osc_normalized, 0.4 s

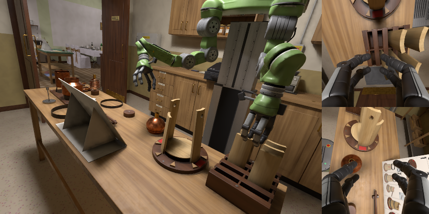R 542 -249 273, 32 53 -78, 93 0 38, 83, tips 18 -50 147, 18 50 147, -18 50 147, -18 -50 147. L 564 314 231, 7 -1 -100, -99 14 -7, 20, tips 18 18 146, 18 -18 146, -18 -19 146, -18 19 146. Base. Camera 1134 391 484, -71 -61 -35, -68 72 11

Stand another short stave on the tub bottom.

[-0.001, 0.003, 0.001, 0.000, 0.000, 0.000, -0.32, 0.000, 0.000, 0.000, 0.000, 0.000, 0.000, 0.000, 0.000, 0.000, 0.000, 0.000, 0.000, -0.153, 0.294, -0.185, 0.000, 0.005, 0.110, 0.69, 0.000, 0.000, 0.000, 0.000, 0.000, 0.000, 0.000, 0.000, 0.000, 0.000, 0.000, 0.000, 0.000, 0.000, 0.000]
